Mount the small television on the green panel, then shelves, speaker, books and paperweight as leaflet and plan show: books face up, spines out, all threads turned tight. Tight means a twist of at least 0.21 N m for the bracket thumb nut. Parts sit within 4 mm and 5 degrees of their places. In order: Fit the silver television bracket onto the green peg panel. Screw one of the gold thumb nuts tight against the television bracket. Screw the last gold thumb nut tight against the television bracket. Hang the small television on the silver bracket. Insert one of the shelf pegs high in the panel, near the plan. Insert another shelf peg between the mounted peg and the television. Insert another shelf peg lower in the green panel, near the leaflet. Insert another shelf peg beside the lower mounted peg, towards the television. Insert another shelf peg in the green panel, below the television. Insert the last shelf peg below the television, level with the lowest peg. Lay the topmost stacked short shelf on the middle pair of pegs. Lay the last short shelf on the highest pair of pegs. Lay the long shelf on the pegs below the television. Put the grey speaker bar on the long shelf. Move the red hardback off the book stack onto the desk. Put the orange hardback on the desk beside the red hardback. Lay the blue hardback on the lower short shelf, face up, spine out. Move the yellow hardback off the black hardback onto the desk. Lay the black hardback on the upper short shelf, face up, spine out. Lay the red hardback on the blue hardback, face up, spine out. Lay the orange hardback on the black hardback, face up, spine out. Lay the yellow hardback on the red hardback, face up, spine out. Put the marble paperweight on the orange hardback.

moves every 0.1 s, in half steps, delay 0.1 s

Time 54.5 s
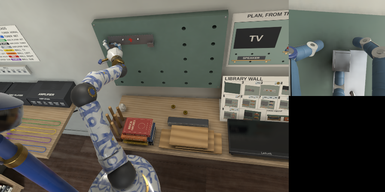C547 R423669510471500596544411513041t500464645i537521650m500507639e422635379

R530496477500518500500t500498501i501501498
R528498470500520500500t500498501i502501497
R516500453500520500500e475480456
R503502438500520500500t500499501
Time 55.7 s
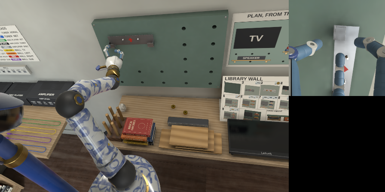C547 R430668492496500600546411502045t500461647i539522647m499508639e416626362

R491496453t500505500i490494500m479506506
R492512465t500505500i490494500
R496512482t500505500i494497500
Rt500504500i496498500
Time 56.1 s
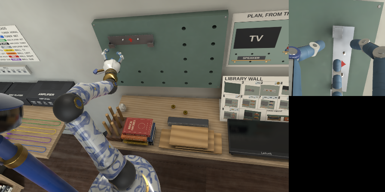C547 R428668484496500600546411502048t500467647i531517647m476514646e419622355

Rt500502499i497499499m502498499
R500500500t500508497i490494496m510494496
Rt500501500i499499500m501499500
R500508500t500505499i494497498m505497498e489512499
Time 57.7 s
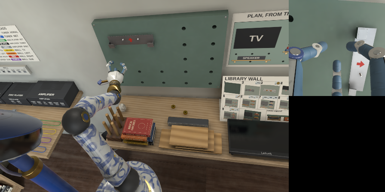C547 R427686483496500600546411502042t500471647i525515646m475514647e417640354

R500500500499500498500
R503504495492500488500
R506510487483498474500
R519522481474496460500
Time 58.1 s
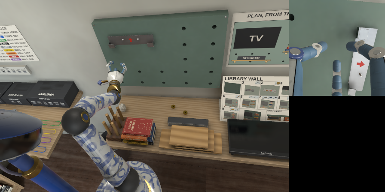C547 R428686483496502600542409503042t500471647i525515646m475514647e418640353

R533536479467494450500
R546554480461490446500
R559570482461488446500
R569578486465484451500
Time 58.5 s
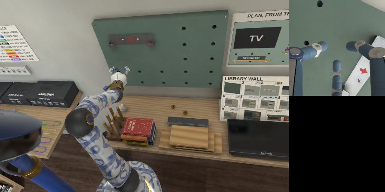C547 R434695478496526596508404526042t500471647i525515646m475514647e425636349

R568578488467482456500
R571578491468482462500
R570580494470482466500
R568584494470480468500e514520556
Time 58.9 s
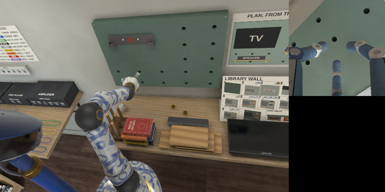C547 R449713476498549587472416547042t500471647i525515646m475514647e432637356

R568582496473478469500
R569584498473478471500
R570584500472478471500
R568582501472476473500
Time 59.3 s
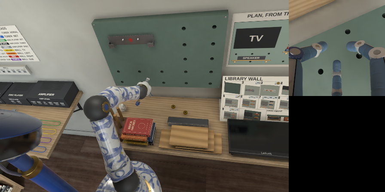C547 R465731475499566575446437555042t500471647i525515646m475514647e435642369

R568582503475474475500
R569582505473472475500
R568582507473470475500
R565584512471468476500
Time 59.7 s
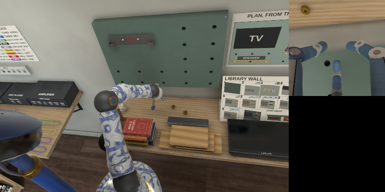C547 R480750476500580560425460553042t500471647i525515646m475514647e438654385

R564584515469466477500
R561582518468462479500
R558578521468460479500
R546566523469460483500
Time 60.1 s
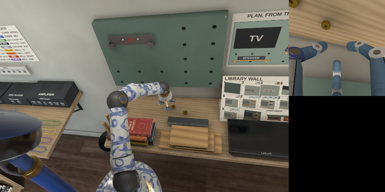C547 R493769479501592540408485536042t500471647i525515646m475514647e444673401

R530552522472464486500
R521536518478470490500
R512526517483476493500
R506514511491486497500
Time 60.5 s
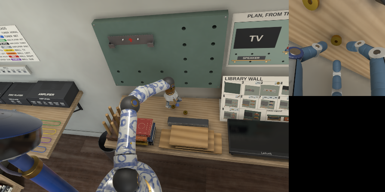C547 R501781482503598519401501511042t500471647i525515646m475514647e452693409

hold
hold
hold
R499518509494500500500
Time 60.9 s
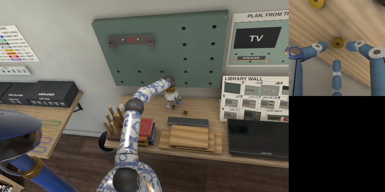C547 R502783483503599515400502505042t500471647i525515646m475514647e455698410

R497536516488500502500
R498542513488500502500
R498534507492500503500
R499530503
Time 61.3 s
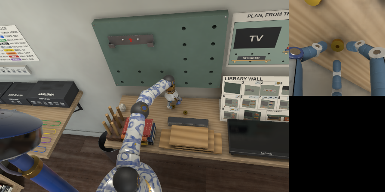C547 R501789485503600508400502504042t500471647i525515646m475514647e462709410

R501526502
R501514502
R500504500
hold
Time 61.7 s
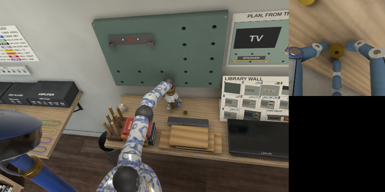C547 R501794486502600507400501504042t500471647i525515646m475514647e465715410

R500500500
hold
Rt500503500i498499500m503498500
Rt500505500i496498500m505497500
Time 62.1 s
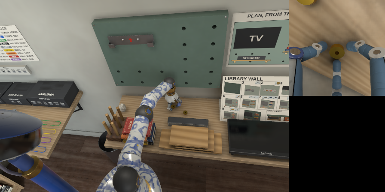C547 R501795486502600507400501504042t500471647i525515646m475514647e465714410

Rt500505500
Rt500505500i496498500m505497500
Rt500505500i496497500m505497500
Rt500505500i496497500m505497500
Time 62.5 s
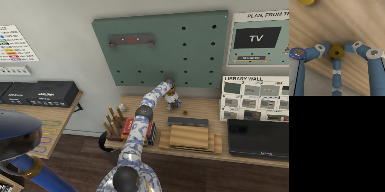C547 R501795486502600507400501504030t500477647i521512646m481511647e465714410

Rt500506500i496497500m505497500
Rt500502499i498499499m502499499
Rt500505497i494497497m506496496
Rt500507496i491495496m509495495
Ri492495496
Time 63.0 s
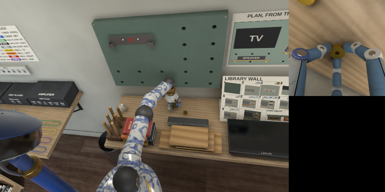C547 R501795486502600507400501504026t500479647i519511647m483510647e465714410

Rt500506498i493496497m507496497
Rt500504499i495496498m506497498
hold
hold
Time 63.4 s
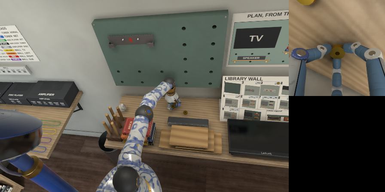C547 R501795486502600507400501504025t500480647i519511646m483510647e465714410

Rt500505498
hold
R502500499
hold
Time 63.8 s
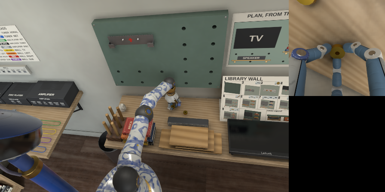C547 R501795486502600507400501504025t500480647i519511647m484510647e465714410

hold
hold
R499488498t500508496i490495495m509494495
R499474496i489494495m510493495
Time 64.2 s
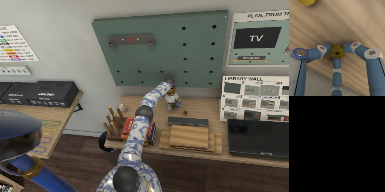C547 R501794486502600507400501504025t500480647i519511647m484510647e465715410

R497456492
R497442491502498499500t500508497
R490436489513490496500i489494495m511494494
R482438485527482493500
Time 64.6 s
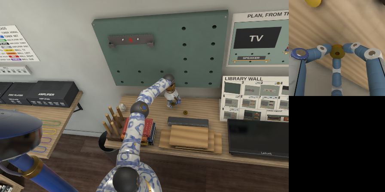C547 R501785484502600510400502503024t500480646i518511646m483509647e460706410

R470432480535478491500t500509496i489493494m512493493
R460418482536478488500t500511495i487492493m513493493
R451406485534478487500t500512495i486492493m515492493
R447404486531480486500t500510496i488493494m512494494
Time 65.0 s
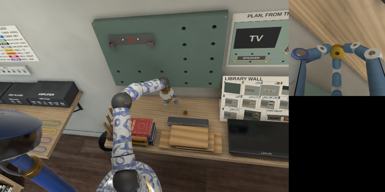C547 R494768482506593536401511489024t500480646i518511646m484509646e445679404

R446406489527482487500t500509497i489494495m511494495
R449406492525484485500t500508497i490494495m510494495
R448406496525486485500m511494495
R446406497525488487500t500509496
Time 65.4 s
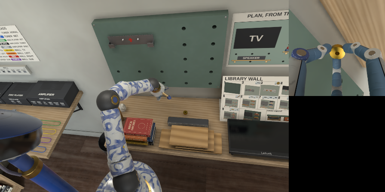C547 R483746480510582556405525480024t500480647i518511646m484509646e437657388

R447406499523488488500
R448404501523488486500
R448406501523488486500
R448406502522490484500
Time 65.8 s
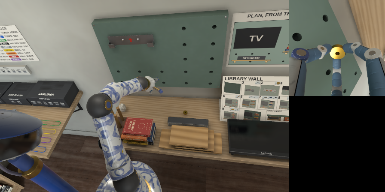C547 R471725480512569571411539477024t500480646i518511646m484509646e435644372

R449406504522490484500t500510496i488493494m513493494
R447404505522490484500
R449404506524492484500t500511495i486492493m514492492
R448404509526492483500i485491493m515491492
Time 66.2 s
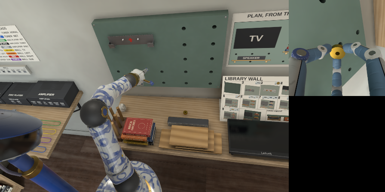C547 R460704481514555583418553479024t500481646i518511646m484509646e435637358

R447404511525492481500
R447404513527492479500
R449404517530492477500
R456404521532494477500
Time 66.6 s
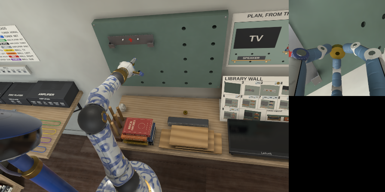C547 R448683484516536592428568486023t500481646i518511646m484509646e436634350

R460414526534494474500
R466430530533494472500
R477446533532496475500
R489464531530498477500
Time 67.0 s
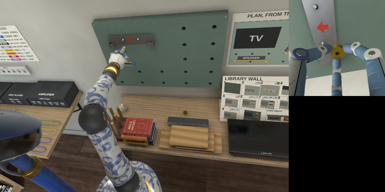C547 R441665490516510598443582501023t500481646i518511646m484509646e437634350

R495480523522498482500
R499494511510500492500
hold
R500502500502500499500
